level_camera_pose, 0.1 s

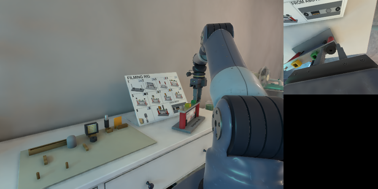R 327 222 909, -1 100 1, 73 0 68, 39. Base. Camera 1263, 0 21 98, 100 1 0
R582556477499600501573500568039 B500500500

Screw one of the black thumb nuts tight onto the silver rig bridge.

R582556477499600501536500593039
